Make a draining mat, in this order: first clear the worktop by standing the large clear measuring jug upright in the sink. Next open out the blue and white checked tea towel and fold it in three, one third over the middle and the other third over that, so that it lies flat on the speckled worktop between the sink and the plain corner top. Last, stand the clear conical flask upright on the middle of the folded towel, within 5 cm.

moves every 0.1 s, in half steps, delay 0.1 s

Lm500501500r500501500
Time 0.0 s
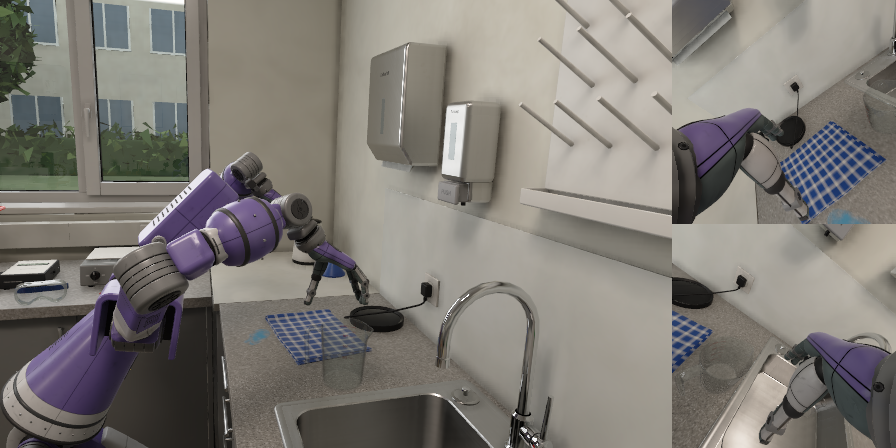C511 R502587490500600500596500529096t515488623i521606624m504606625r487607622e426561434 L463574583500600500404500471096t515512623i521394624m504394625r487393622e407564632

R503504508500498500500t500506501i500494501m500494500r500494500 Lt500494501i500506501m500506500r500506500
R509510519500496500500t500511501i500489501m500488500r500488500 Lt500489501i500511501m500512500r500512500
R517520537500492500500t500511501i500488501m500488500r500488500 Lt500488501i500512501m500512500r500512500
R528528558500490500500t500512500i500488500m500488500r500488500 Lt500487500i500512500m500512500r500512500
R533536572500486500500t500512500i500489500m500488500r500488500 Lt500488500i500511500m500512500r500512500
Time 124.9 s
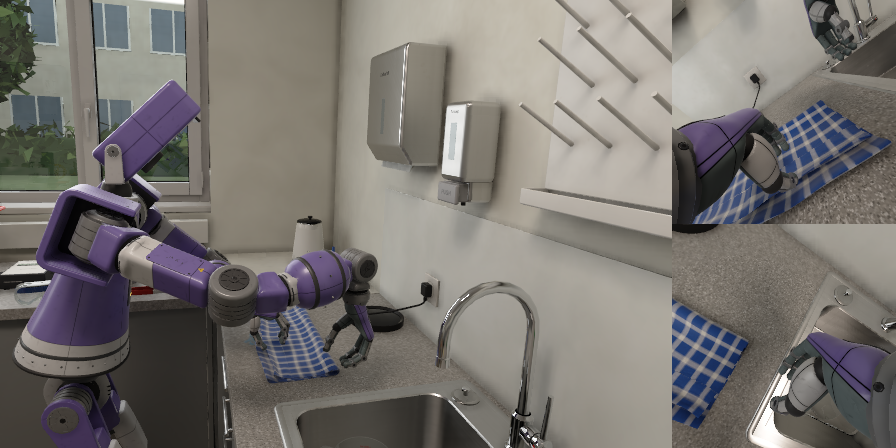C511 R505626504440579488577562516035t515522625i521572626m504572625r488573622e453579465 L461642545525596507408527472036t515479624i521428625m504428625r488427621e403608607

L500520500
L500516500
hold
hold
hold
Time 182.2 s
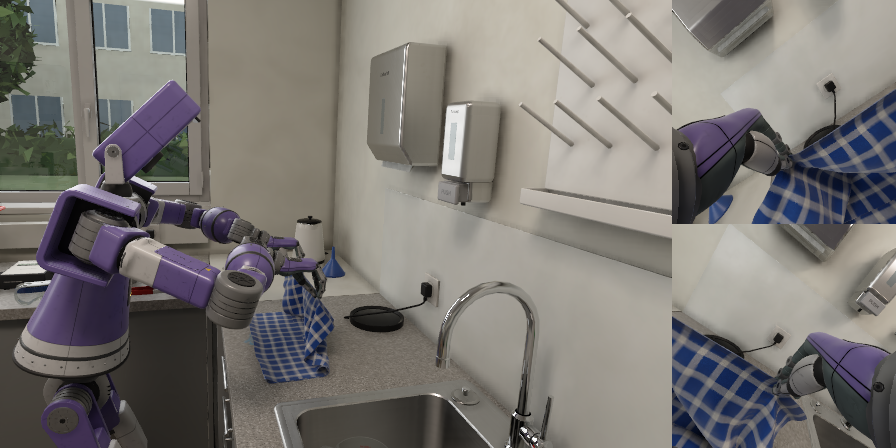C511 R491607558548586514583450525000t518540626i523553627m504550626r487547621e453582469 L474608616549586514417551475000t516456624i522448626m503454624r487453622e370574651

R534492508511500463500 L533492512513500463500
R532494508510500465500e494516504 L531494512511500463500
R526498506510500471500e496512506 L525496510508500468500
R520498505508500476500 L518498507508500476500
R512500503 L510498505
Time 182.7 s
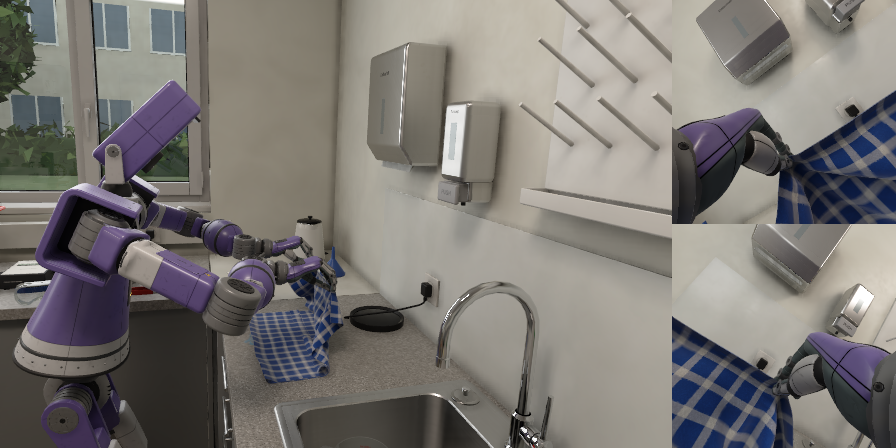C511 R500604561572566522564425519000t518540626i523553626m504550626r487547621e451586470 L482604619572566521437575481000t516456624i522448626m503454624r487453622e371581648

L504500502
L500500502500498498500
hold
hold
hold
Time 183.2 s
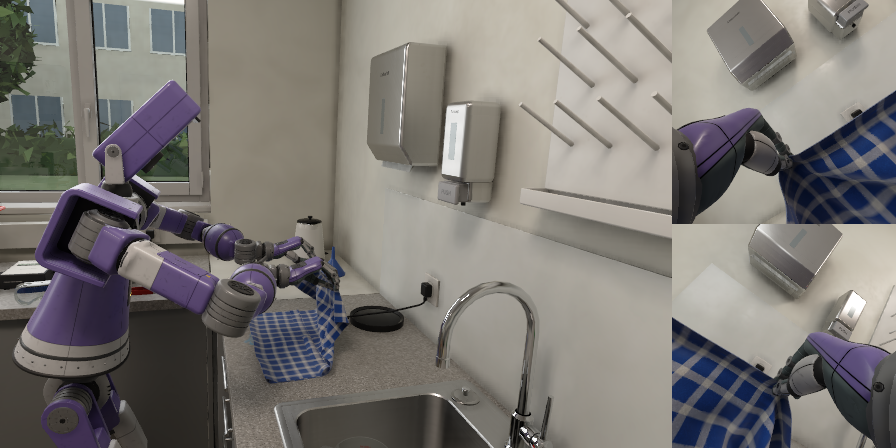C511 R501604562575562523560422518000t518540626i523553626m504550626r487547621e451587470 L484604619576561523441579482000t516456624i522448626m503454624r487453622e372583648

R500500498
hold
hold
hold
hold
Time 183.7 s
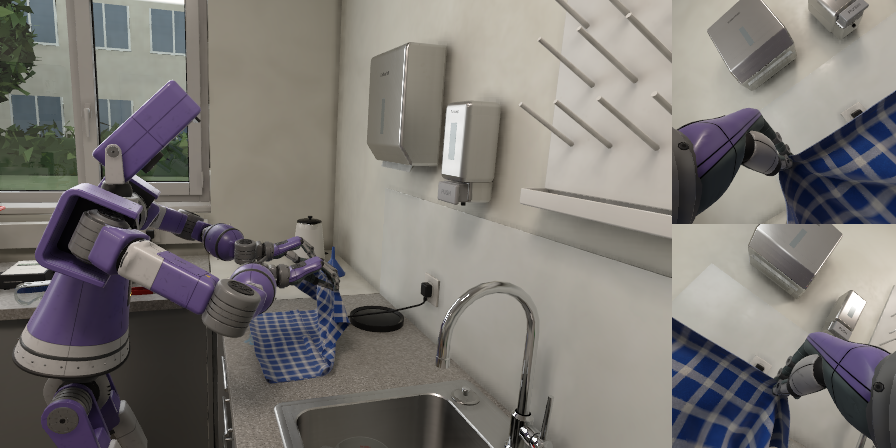C511 R501603561575562523560422518000t518540626i523553626m504550626r487547621e451587470 L484603619576561523441579482000t516456624i522448626m503454624r487453622e372583648

hold
hold
hold
hold
hold
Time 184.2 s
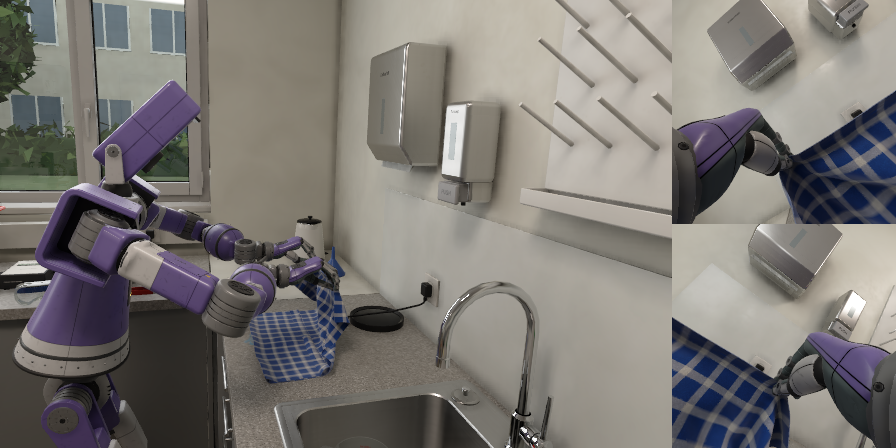C511 R501603561575562523560422518000t518540626i523553626m504550626r487547621e451587470 L484604619576561523441579482000t516456624i522448626m503454624r487453622e372583648

hold
hold
hold
hold
hold
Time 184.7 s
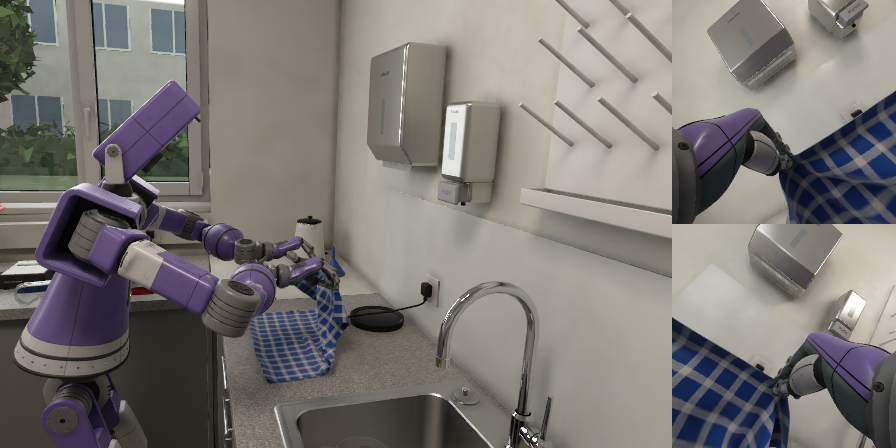C511 R501603561575562523560422518000t518540626i523553626m504550626r487547621e451587470 L484604619576561522441579482000t516456624i522448626m503454624r487453622e372583648

hold
hold
hold
hold
hold
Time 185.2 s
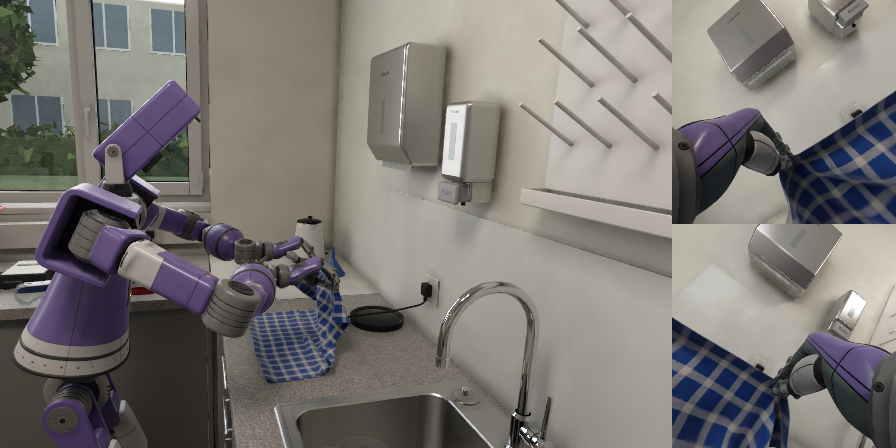C511 R501603561575562523560422518000t518540626i523553626m504550626r487547621e451587470 L484604619576561522441579482000t516456624i522448626m503454624r487453622e372583648

hold
R490500493498500504500 L490500497500500504500
R479502487497500508500 L477500490497500508500
R463500479497500512500 L461500483497500514500
R454502475495502516500 L453502477495500518500
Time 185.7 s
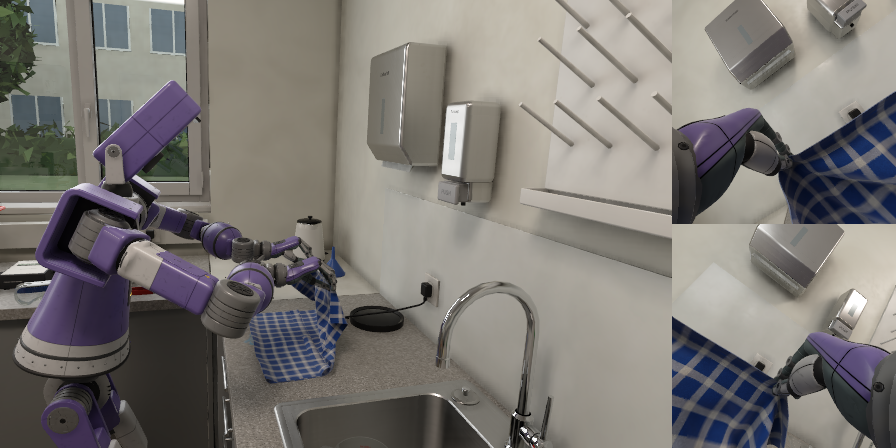C511 R498604560573565522562424519000t518540626i523553626m504550626r487547621e451587469 L481604618574564522439577481000t516456624i522448626m503454624r487453622e371582648

R448500472493502518500e497492480 L448502474495500518500
R450502472493500520500e499490482 L448502476495500518500
R452506475495500518500e497494482 L448506476495500518500
R452514477495500516500e495502486 L450514476495500518500
R453518477495500514500e493506487 L451518479497500516500
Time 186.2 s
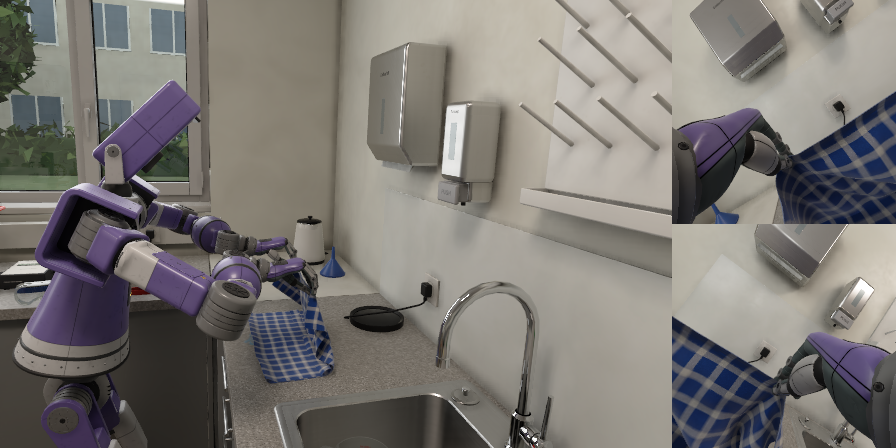C511 R485605553562576519573435522000t518540626i523553626m504550626r487547621e450586464 L467605611563575518428566478000t516455624i522448626m503454624r487453622e366579650

R455524479495500514500e493510487 L455526481497500514500
R457526481497500512500e493512489 L457528483497498514500
R457528479497500512500 L455528483497498514500
R457528479497500512500 L455528481497500512500
R459526481495500512500 L457526481497500512500e490496503
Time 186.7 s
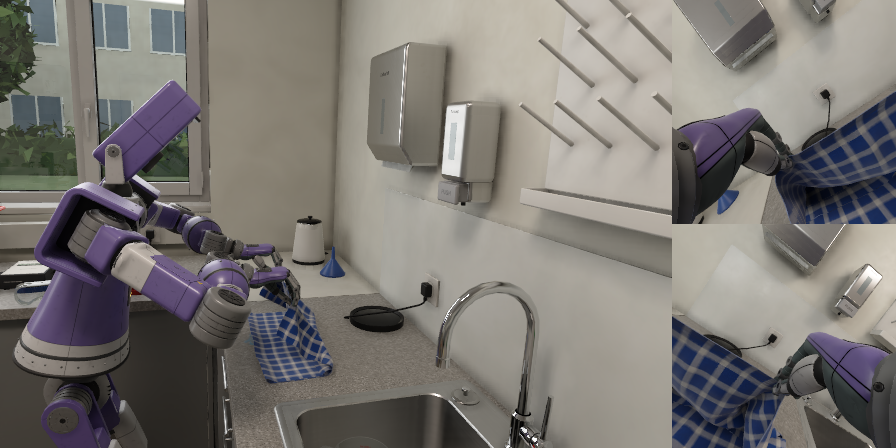C511 R473612548553583516580445524000t518540626i523553626m504550626r487547621e448589461 L456611606554583516421556476000t516455624i522448626m503454624r487453622e362578651

R467522484495502510500 L465524486497500510500
R477516488497502508500 L475516490497500508500
R486510493
L494504500
hold
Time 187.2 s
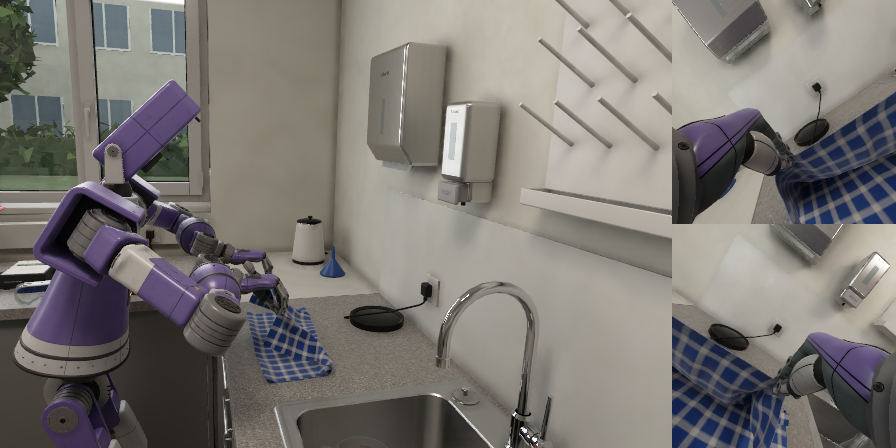C511 R466616545547587514583451524000t518540626i523553626m504550626r487547621e446591460 L449616603549586514417551475000t516455624i522448626m503454624r487453622e361578651

hold
hold
hold
hold
hold
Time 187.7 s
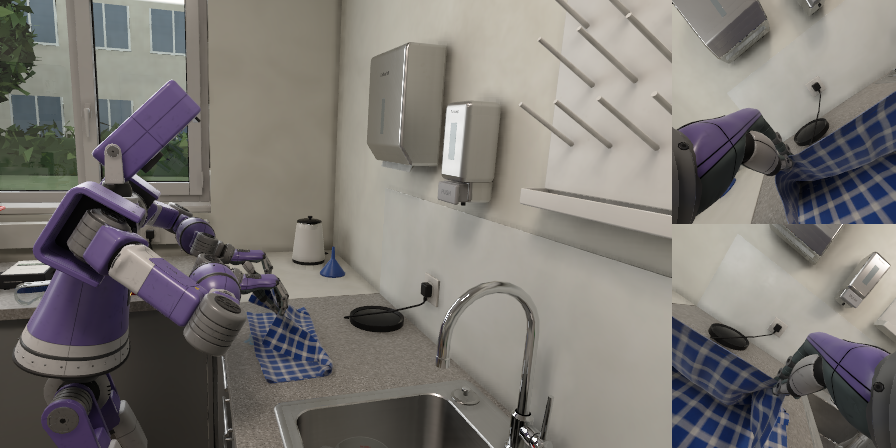C511 R466616544547587514583451524000t518540626i523553626m504550626r487547621e446592460 L448616603548586514417550475000t516455624i522448626m503454624r487453622e360578651

hold
hold
hold
hold
hold
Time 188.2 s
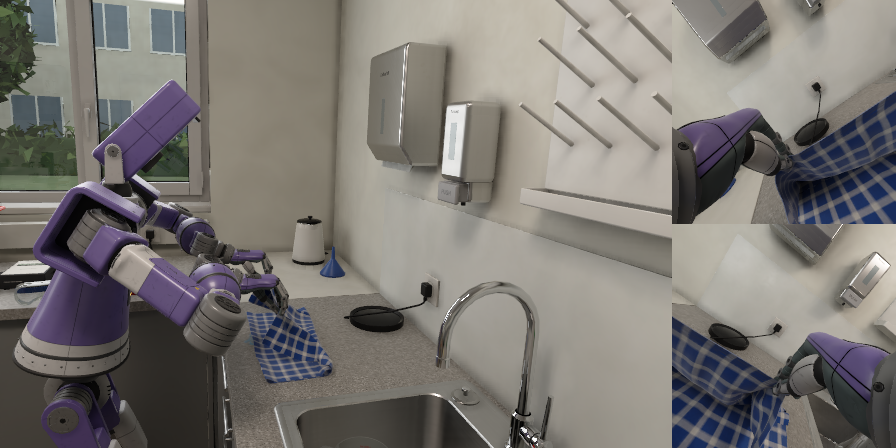C511 R466616544547587514584451524000t518540626i523553626m504550626r487547621e446592460 L449616603548586514417550475000t516455624i522448626m503454624r487453622e360578651

R500502496496494500500 L500502498500506504500
R499506490492488499500 L501506492499512508500
R495508482486482501500 L501508486499518514500
R494510476482478501500 L501512480499522518500
R494512474478474500500e495464454 L502512478499526520500
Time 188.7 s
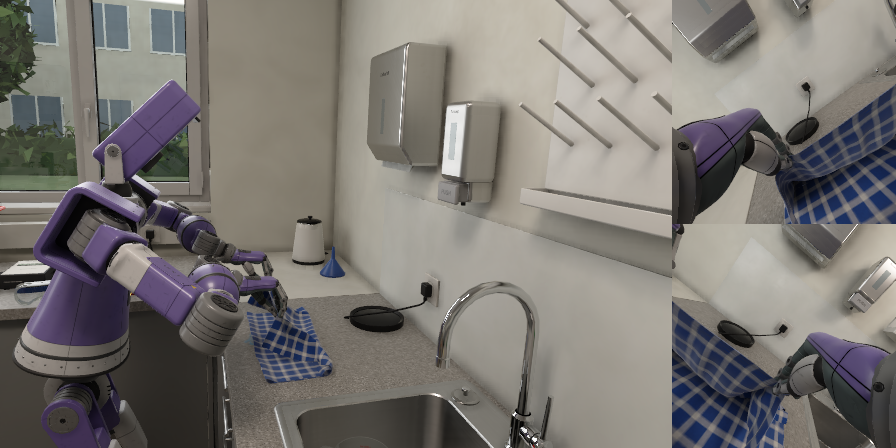C511 R465617542546588512581453535000t518540626i523553626m504550626r487547621e445590456 L448617600543590509412544483000t516455624i522448626m503454624r487453622e360577652

R494514474478474502500 L502514478499528520500
R492512473478474502500 L501514480499528520500
R492512475480474501500 L501514480499526520500
R496510478482478501500 L501510482499522516500
R497506484488484501500 L503506488499516512500
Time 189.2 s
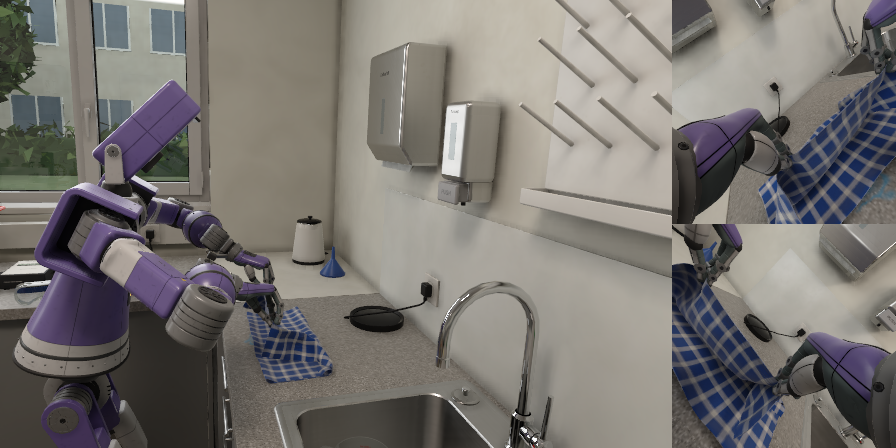C511 R462621535543590505570463561000t518540626i523553627m504550626r487547621e443582445 L448621594528596500404528504000t515455624i522448626m502453624r487453622e361574652

R499502490 L500504496
R500502496496498500500 L500502500
R502502498498500500500
hold
hold
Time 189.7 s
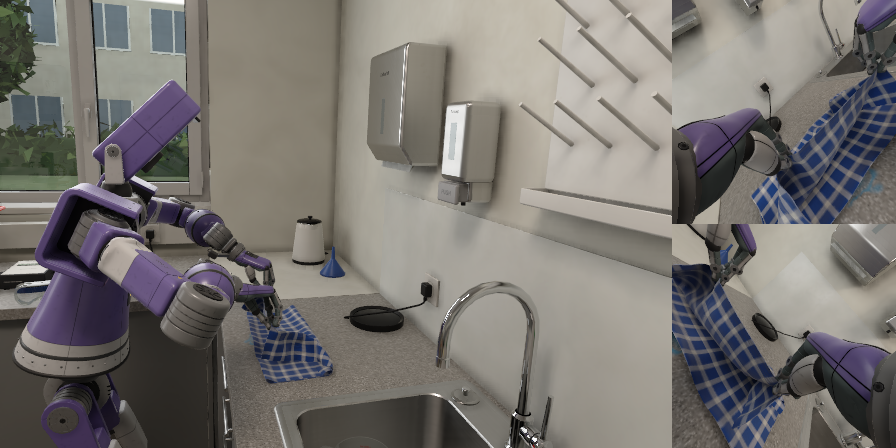C511 R462621534542591503567466566000t518540626i523553627m504550626r487547621e442580442 L448622592524597498403525509000t515455624i522448626m502453624r487453622e363573652

L500500504500500500500
hold
hold
hold
hold
hold
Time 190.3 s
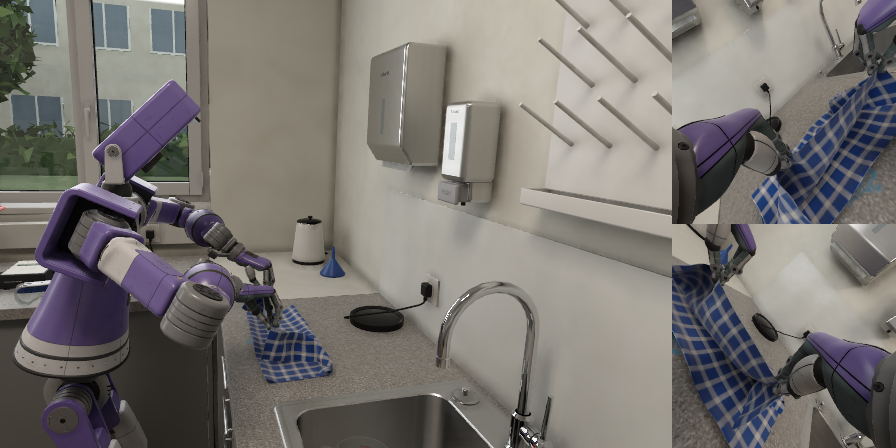C511 R462621534542591503567466566000t518540626i523553627m504550626r487547621e442580442 L448622592525597497403525509000t515455624i522448626m502453624r487453622e363573652

hold
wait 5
R502504498 L502502502
R502510498 L502506502
R500520500502502498500 L500508506
R498524504506502496500 L497510510
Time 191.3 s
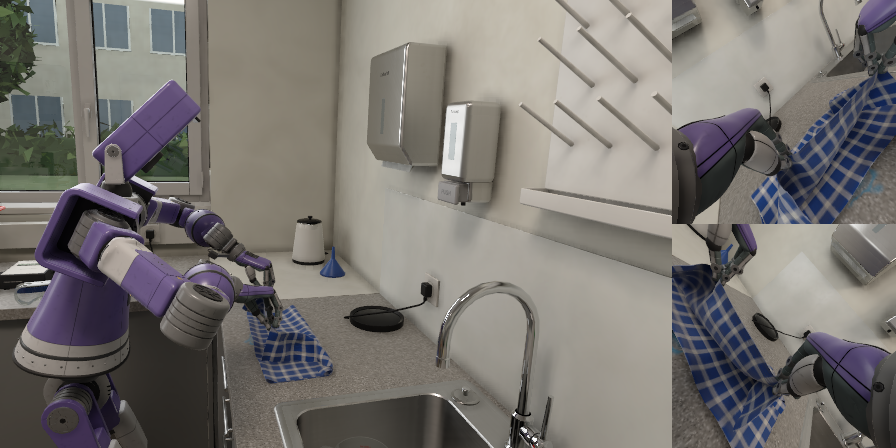C511 R462622534542591503567466566000t518540626i523553627m504550626r487547621e442580442 L448622592524597498403525509000t515455624i522448626m502453624r487453622e363573652

R495526510513506493500 L493508516500498498500
R493526516519508491500 L490508521500494496500
R490526521521510489500e491542517 L490506527500494496500
R490526521523510488500e490542521 L490506527500494496500
R490526523523508488500 L492506530500494496500
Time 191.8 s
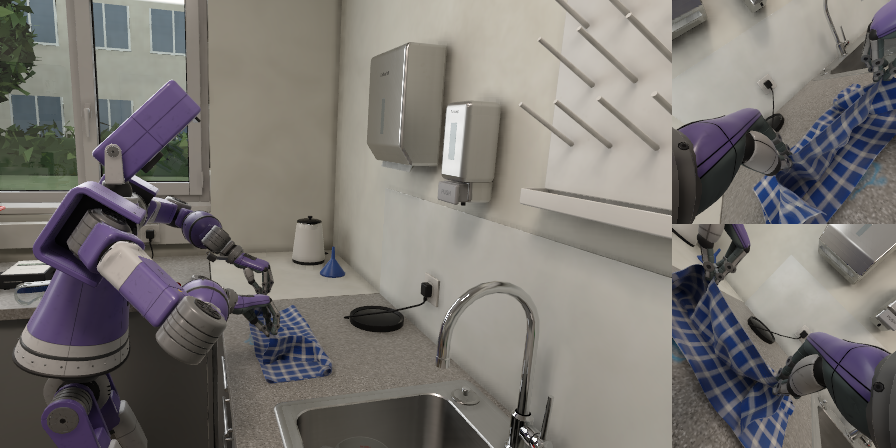C511 R460628537548587512569455557000t518540626i523553626m504550626r487547621e439589444 L447624596526596498404526506000t515455624i522448626m502453624r487453622e359573653

R490526521521508489500 L490508527500494496500
R490524523521506489500 L490506527500494496500
R488526523521506489500 L490508525500494498500
R488524523521506489500 L492508526500494498500
R489524521519506489500 L492508524500494496500
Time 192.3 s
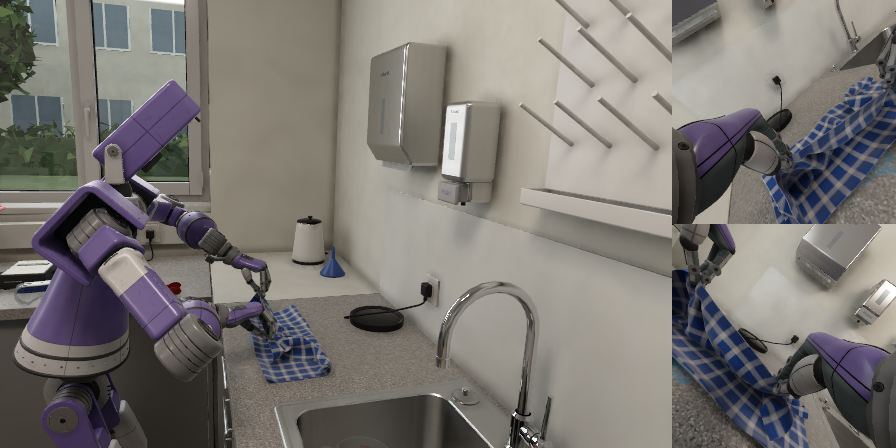C511 R458634544557579524567439542000t518540626i523553626m504550626r487547621e436600450 L444626602529596499404529501000t515455624i522448626m502453624r487453622e352571653

R491522519517504491500 L492506522500494496500
R493516514513502493500 L495504516
R497508508
hold
hold
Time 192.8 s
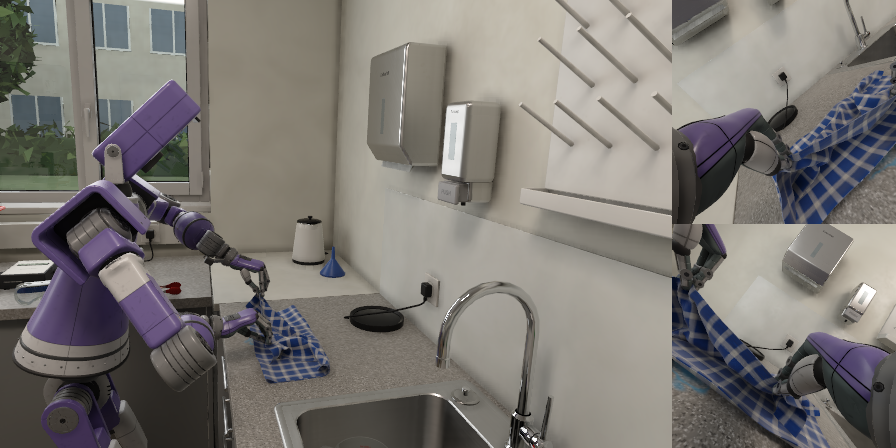C511 R456638548563571531564430532000t518540626i523553626m504550626r487547621e432607454 L443627606531595500405531497000t516455624i522448626m502453624r487453622e349570653

hold
L500500502
hold
hold
hold
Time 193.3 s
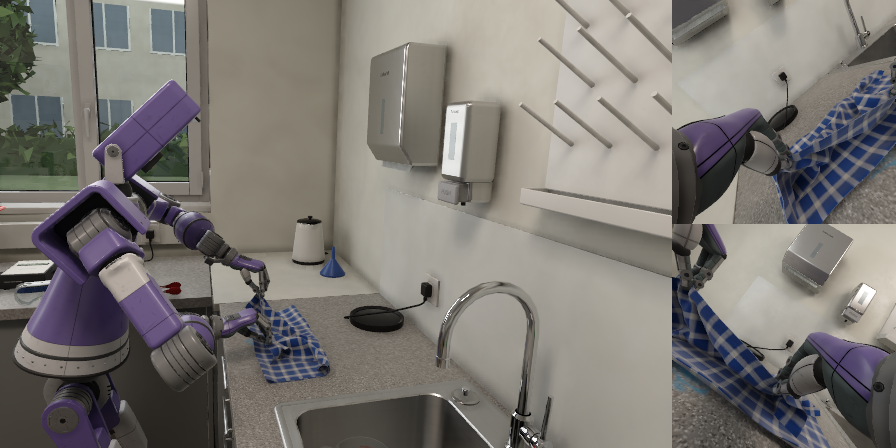C511 R456638548563571531564430532000t518540626i523553626m504550626r487547621e432607454 L443627606531595500405531497000t516455624i522448626m502453624r487453622e349570653

hold
hold
R504500500500502500500 L500500502
R506500502t497506499i499496499m500501500r500504501
R508500505500504498500t497495499i499509501m499510500r500508500
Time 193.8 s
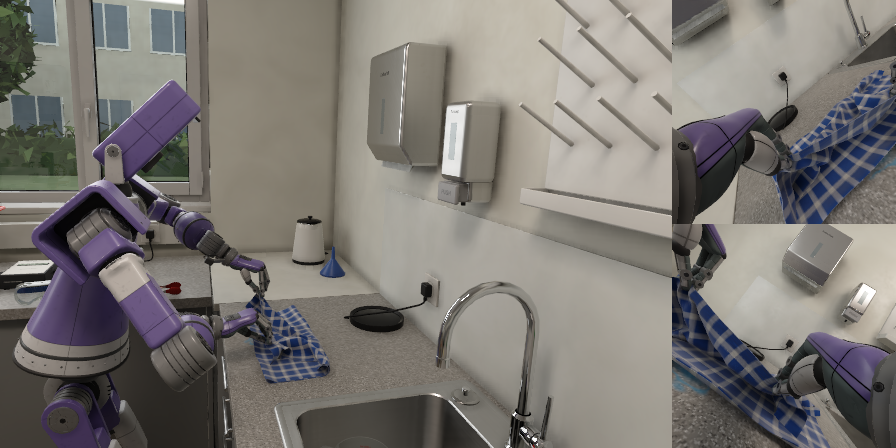C511 R456638548563571531564430532000t518540626i523553626m504550626r487547621e432607454 L443627606531595500405531497000t516455624i522448626m502453624r487453622e349570653

R512500505500506498500t497487498i499514499m500516499r499519501
R512500507500506500500t498485498i499516499m500516500r500514500
R511498509500506500500i499513499m500510500r501509499
R512498507500506500500i500505499r501507499e509500517
R512498505500506500500
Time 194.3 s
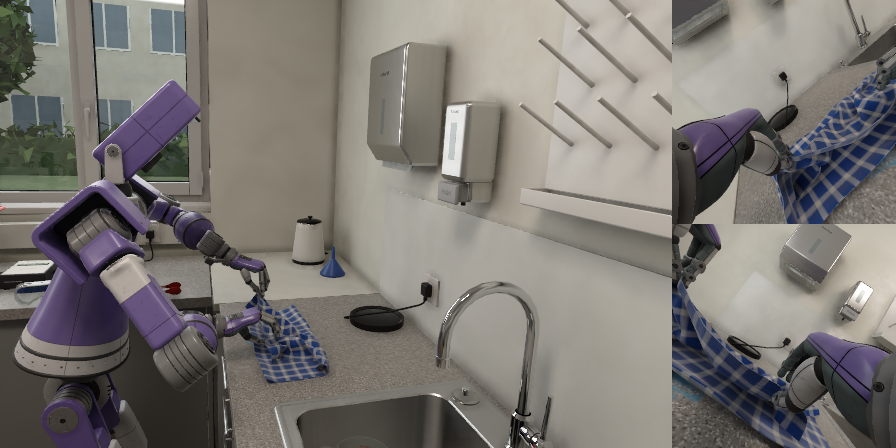C511 R459638549564571528565430529027t515526625i521569626m504568626r487564622e432608457 L443627607531595501405531497000t515455624i522448626m502453624r487453622e349570653

R512500505500508500500
R514504503500512500500
R516510499500518500500
R515512493500520500500
R513510485500518500500
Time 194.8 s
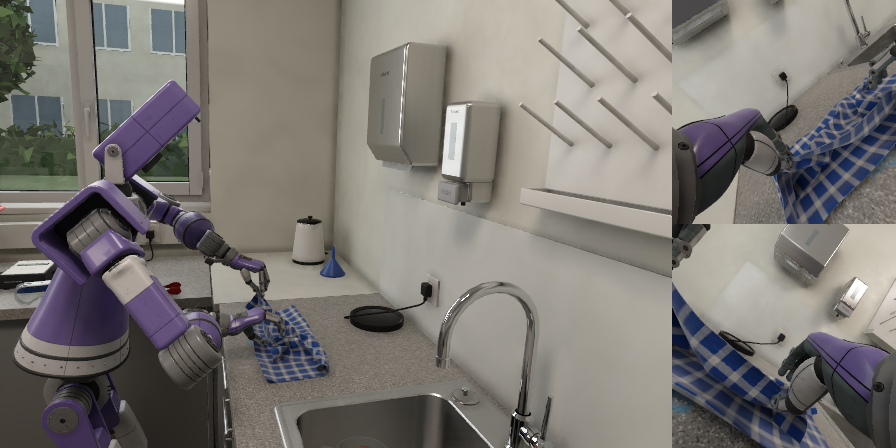C511 R462639550567571522568430522030t515524624i521569625m504569625r488570621e433610461 L443627607531595501405531497000t515455624i522448626m502453624r487453622e349570653

R511504479500514500500
R508502476500512500500
R508502476500512500500
R508502474500512500500
R508502476500510500500e500498494
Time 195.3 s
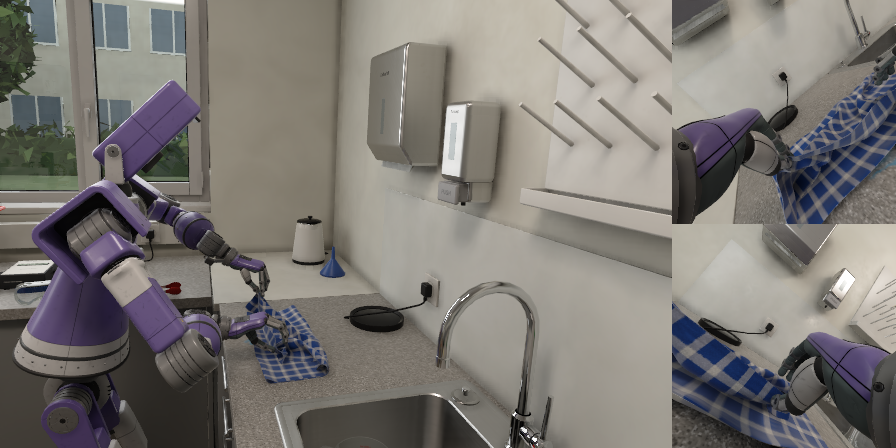C511 R465641544569571513570430513030t515524624i521569625m504569625r488570621e431612462 L443627607531595500405531497000t515455624i522448626m502453624r487453622e349570653

R506502478500508500500e502496496
R505502484500506500500
R503500492500504500500
hold
hold
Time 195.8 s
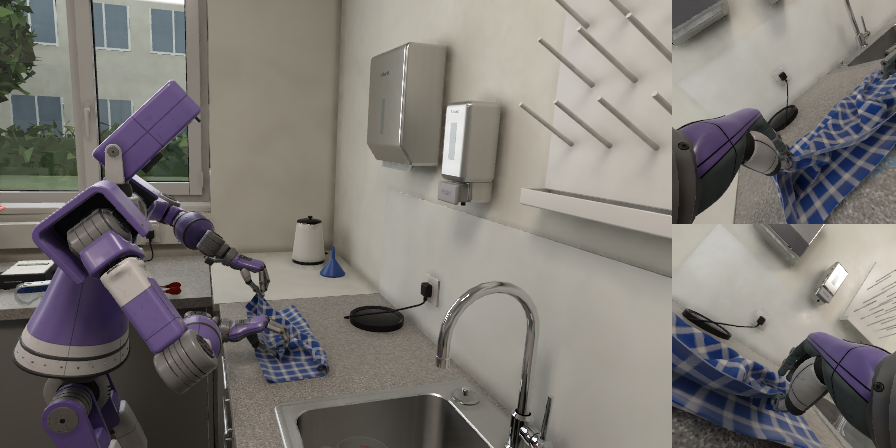C511 R466641540570571508571430508030t515524624i521569625m504569625r488570621e431612460 L443627607531595500405531497000t515455624i522448626m502453624r487453622e349570653

hold
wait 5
R500502502t500503500i500498500m500498500r500499500
R498502504t500506500i500495500m500495500r500496500
R498504506m500495500
R498504506t500505500i500495500m500495500r500496500
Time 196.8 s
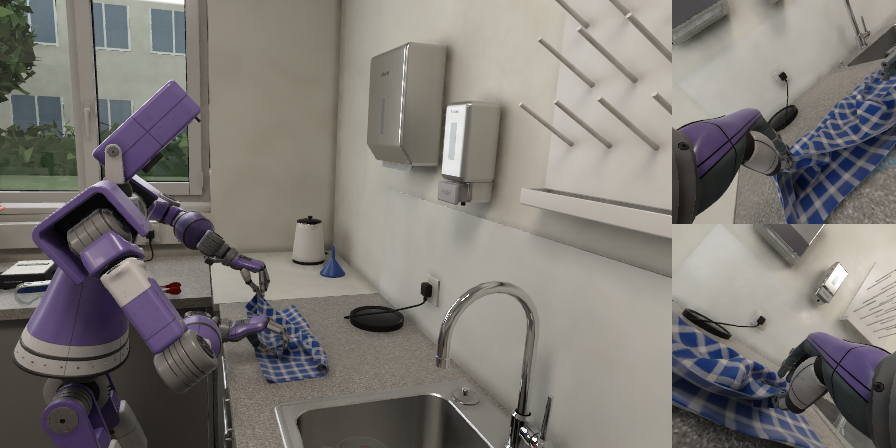C511 R466641540570571508571430508023t515528624i521566625m504566625r488567621e431612461 L443627607531595500405531497000t515455624i522448626m502453624r487453622e349570653

R498504504t500504500i500495500m500495500r500496500
R496504502t500504500i500495500m500495500r500496500
R496506502t500504500i500495500m500495500r500496500
R496506500t500505500i500495500m500494500r500496500
R494504500t500505500i500495500m500494500r500496500
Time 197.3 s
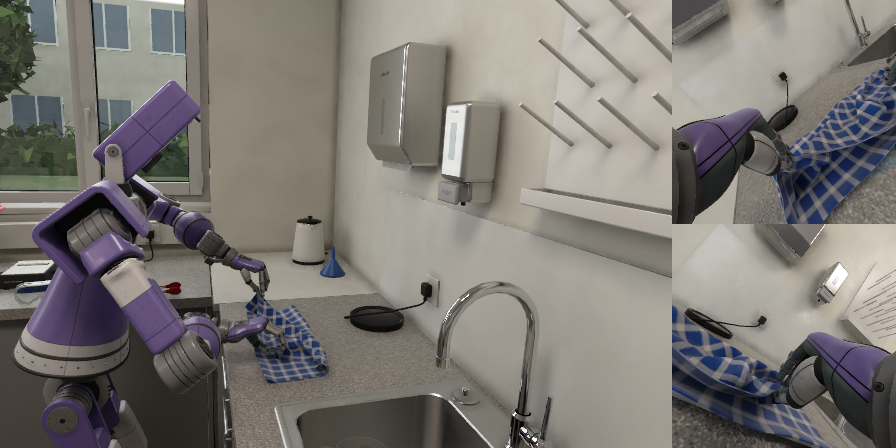C511 R465643541570571508571430508009t515535625i521558626m504558626r488561621e430613462 L443627607531595500405531497000t515455624i522448626m502453624r487453622e349570653

R494504500t500505500i500494500m500494500r500496500
R496504500t500505500i500494500m500494500r500496500
R498504500t500505500i500494499m500494500r500496500
R498502500t500507499i500493498m500495499r500496500
Rt500508499r500496500
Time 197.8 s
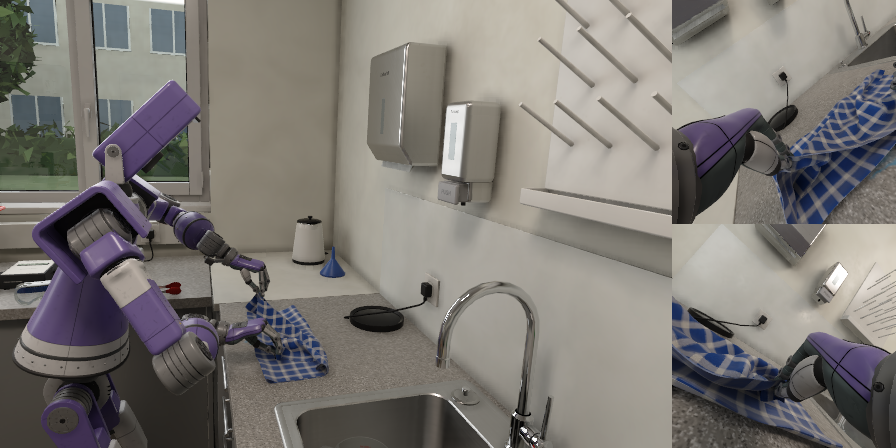C511 R464644541570571508571430508000t515539625i522553626m504549626r488555621e429614462 L443627607531595500405531497000t515455624i522448626m502453624r487453622e349570653

Rt501510497i499493498r500493500
Rt502522491i497486494m501493496r500494500
Rt504532484i496479491m502490495
Rt505535483i497478490m502489495
Rt505534483m500489494
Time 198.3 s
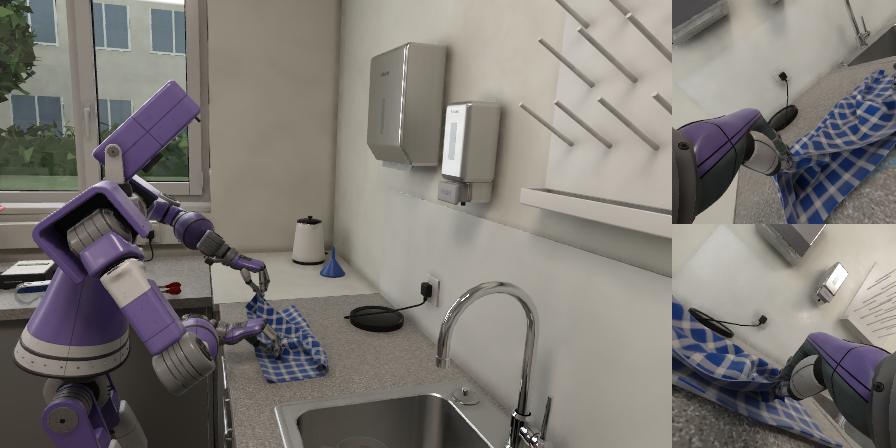C511 R464644541570571508571430508000t514541625i522551626m506549626r488547621e429614462 L443627607531595500405531497000t515455624i522448626m502453624r487453622e349570653

hold
hold
hold
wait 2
R498494500
R498488498
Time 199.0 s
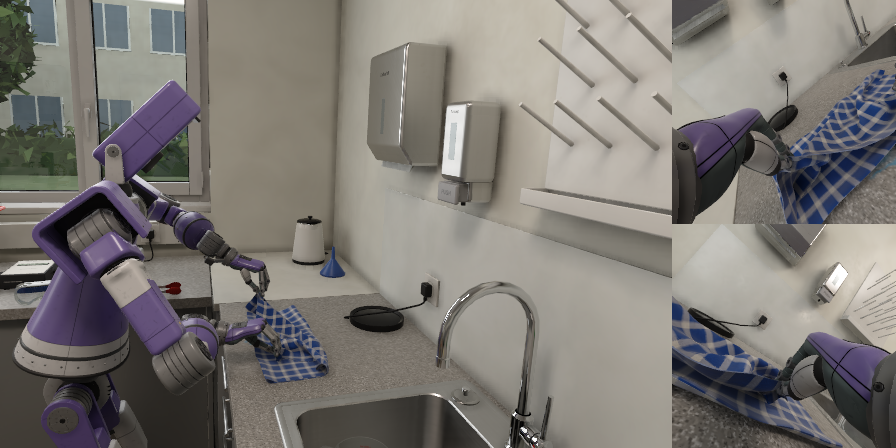C511 R464643541570571508571430508000t513542625i522549625m503548626r488547621e429614462 L443627607531595500405531497000t515455624i522448626m502453624r487453622e349570653

R496480498
R494472498
R492464499
R494462498e490504493
R496462496e481512489
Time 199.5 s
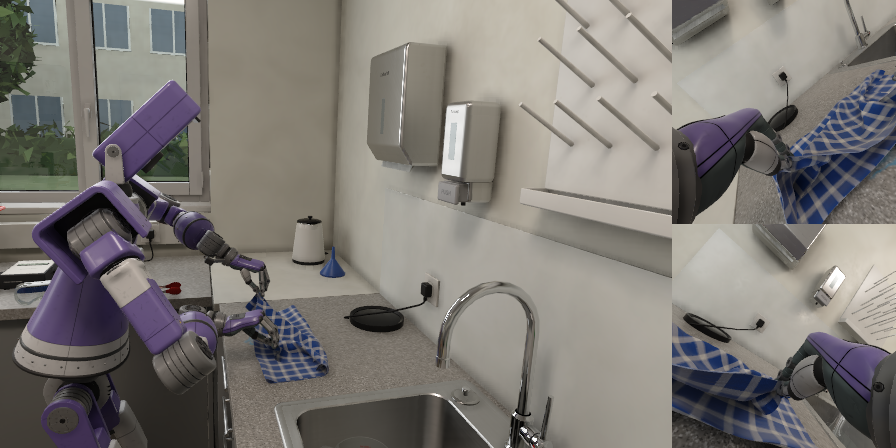C511 R463637540570571508571430508000t513542625i522549625m503548626r488547621e430613461 L443627607531595500405531497000t515455624i522448626m502453624r487453622e349570653

R496462496e481512489
R498470496e490506495
R500478498
R500490498
hold
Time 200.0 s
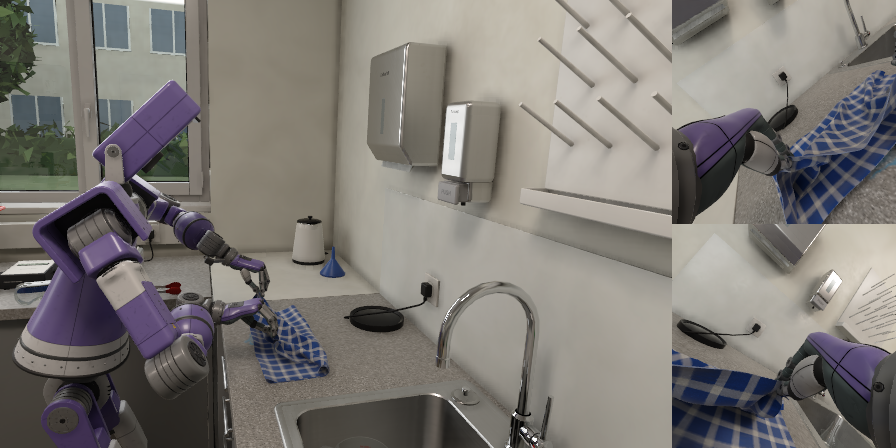C511 R462629540570571508571430508000t513542625i522549625m503548626r488547621e427615459 L443627607531595500405531497000t515455624i522448626m502453624r487453622e349570653

hold
hold
R500496500
R498488500
R496478496500500504500e496502498
R496470494500500506500e488508497
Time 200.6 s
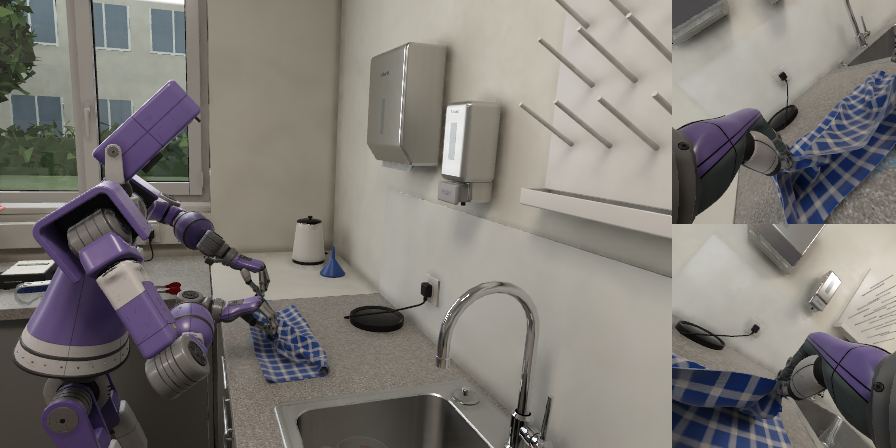C511 R462627539570571508571430508000t513542625i522549625m503548626r488547621e427614459 L443627607531595500405531497000t515455624i522448626m502453624r487453622e349570653

R495468492500500506500e490506497
R495470492500500506500e490506497 L498502498
R495480488500500506500e487506491 L496504494500498502500
R495492482497500508500e483504485 L495508488500498504500
R494504477497500508500 L493510485500500504500
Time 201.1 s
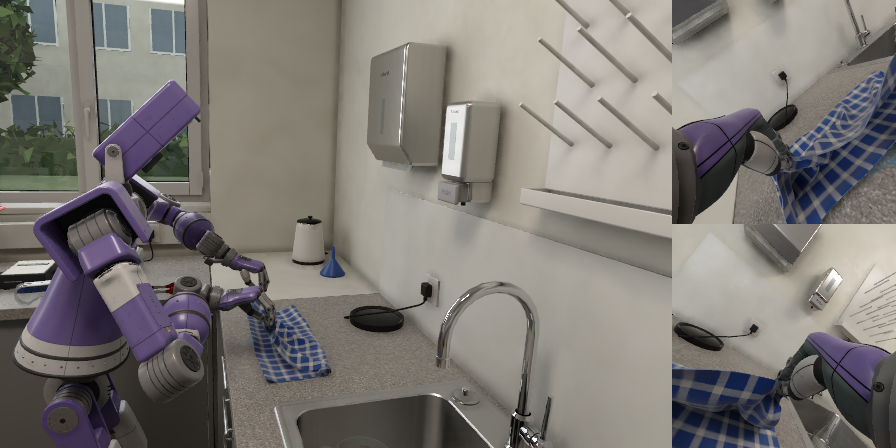C511 R460621537565575508575434508000t513542625i522549625m503548626r488547621e424616458 L442628606531595501405531497000t515455624i522448626m502453624r487453622e349570653

R494508477499500508500 L493510485500500504500
R495510482 L495508490500500504500
R499506490500500504500 L496504494
R498504494 L498502496
R500502498
